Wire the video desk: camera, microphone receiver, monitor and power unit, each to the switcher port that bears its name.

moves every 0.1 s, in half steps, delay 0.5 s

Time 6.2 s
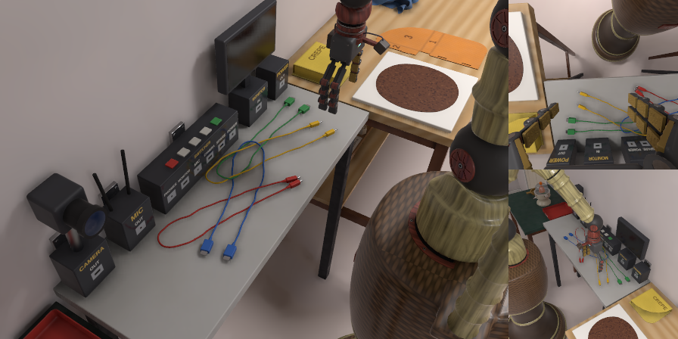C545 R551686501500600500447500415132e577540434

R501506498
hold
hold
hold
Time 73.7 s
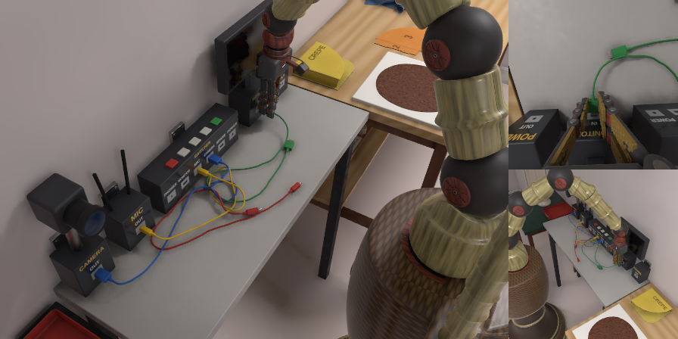C545 R508712526493600505447500415020e553570458

R480498511
R476498514
R476498514
R476496514
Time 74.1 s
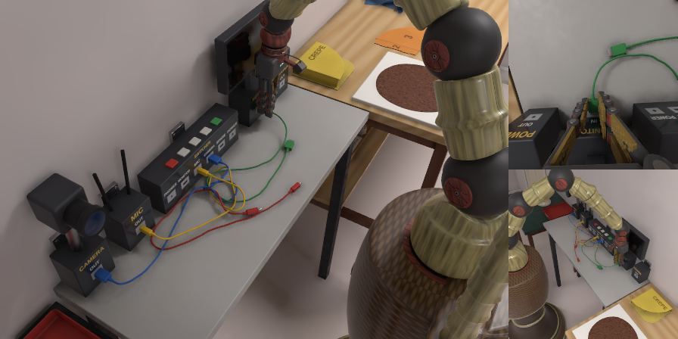C545 R507712526494600504447500415020e552571459

R499496497502500504500
hold
hold
hold
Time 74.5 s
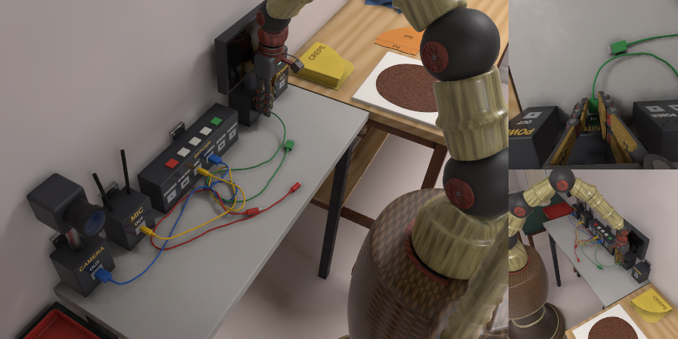C545 R506712527495600503447500415020e550573460

hold
hold
R500496496502500504500
R503496495
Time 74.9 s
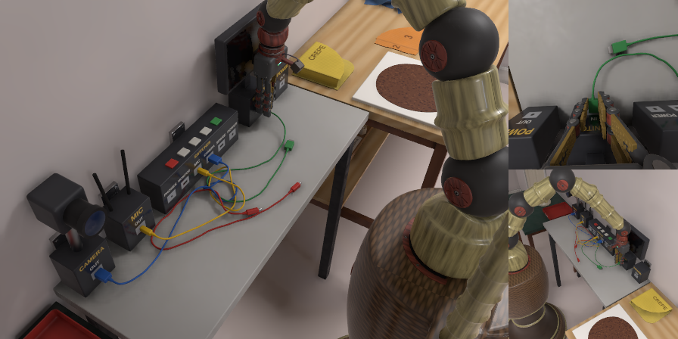C545 R506712527495600503447500415020e551572459

hold
R504494493
hold
hold
R502496497
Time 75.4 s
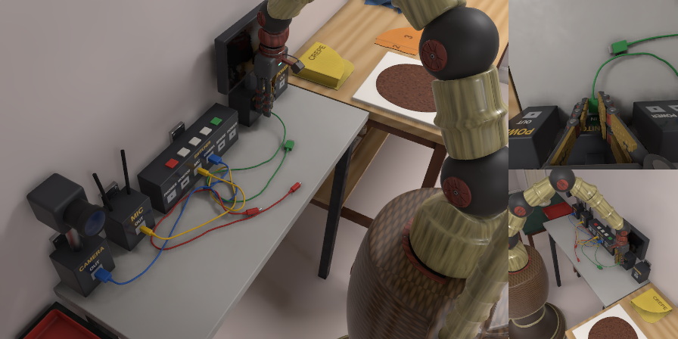C545 R506712527493600504447500415020e552571459

hold
hold
hold
R501496498
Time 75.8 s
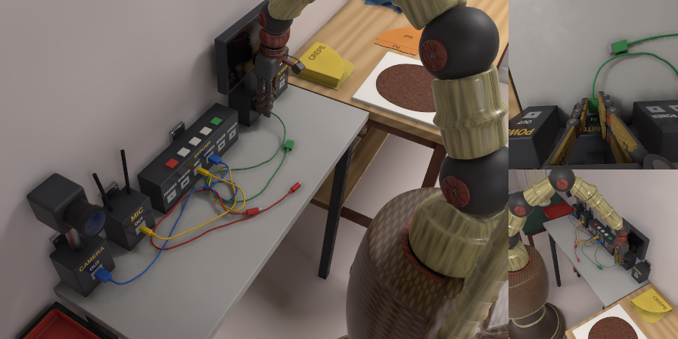C545 R506712527493600505447500415020e552571458

hold
hold
hold
R501496498500500500517
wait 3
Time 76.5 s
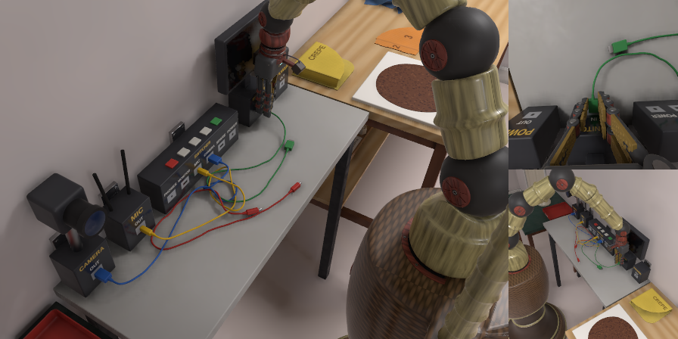C545 R506712527493600504447500415020e552571459

hold
hold
R503492495
R515472486502502501500
R526452474502510501500
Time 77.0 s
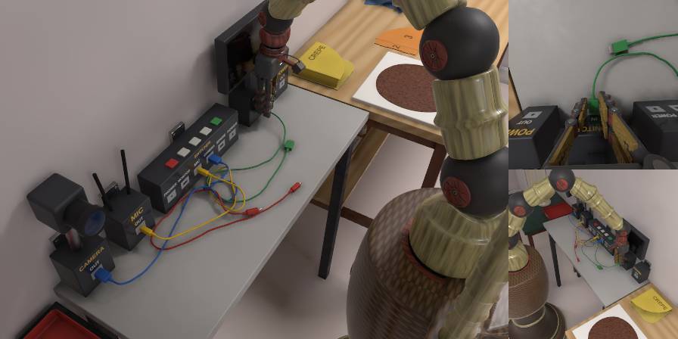C545 R506712527493600504447500415028e552571459

R533446459500530500500
R530460448498548499500
R523478447499560497500
R518490453501564498500
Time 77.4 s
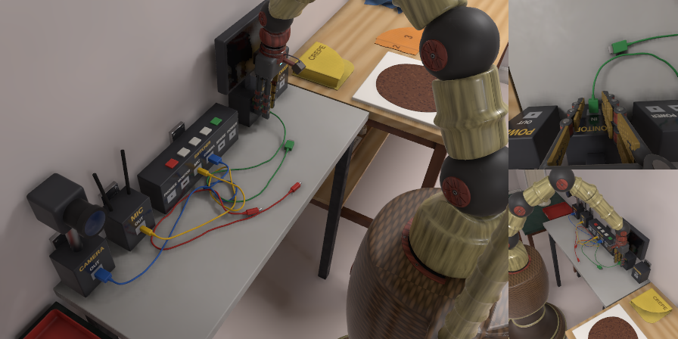C545 R507711526493600504447500415037e553570458

R512496459500564500500
R513500461500564500500
R515500462498564499500
R513502461498564499500
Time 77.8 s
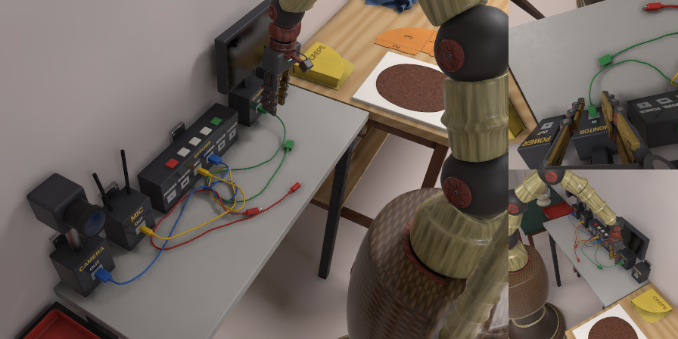C545 R513703517494600507425500434037e558561449

R512502463500564500500
R513506461500562500500
R515510462500556500500
R512516463500546500500
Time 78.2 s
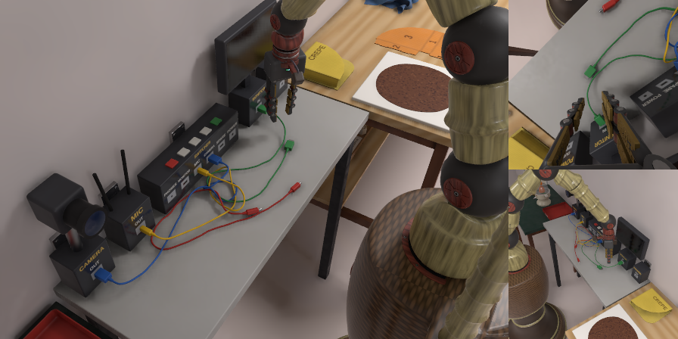C545 R515703509498600509403500474037e558558444

R513522466500532500500
R510522471500520500500
R508512482500510500500
hold
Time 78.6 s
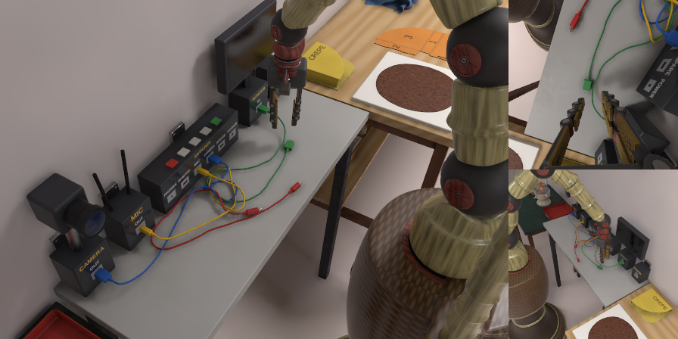C545 R518705502501600509401500516037e558557440

hold
hold
hold
hold
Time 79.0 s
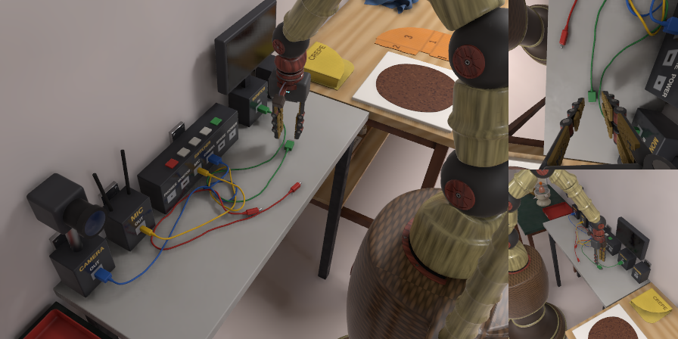C545 R520709497503600508406500533037e557558440

hold
hold
R502498501
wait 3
R497498477
R491500456
